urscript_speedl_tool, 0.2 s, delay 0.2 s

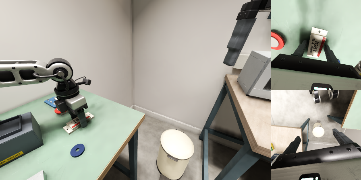R 239 47 189, 0 100 0, -98 0 19, 110. L -225 312 303, 0 100 0, 82 0 -57, 61. Base. Camera 329, 0 50 87, 100 0 0

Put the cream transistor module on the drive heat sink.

speedl(in_tool([0.000, 0.000, 0.000, 0.00, 0.00, 0.00]), a=5) # right
rq_move(0) # right
speedl(in_tool([0.000, 0.000, -0.019, 0.00, 0.00, 0.00]), a=5) # left
rq_move(174) # left
set_base([0.000, 0.000, 0.00])
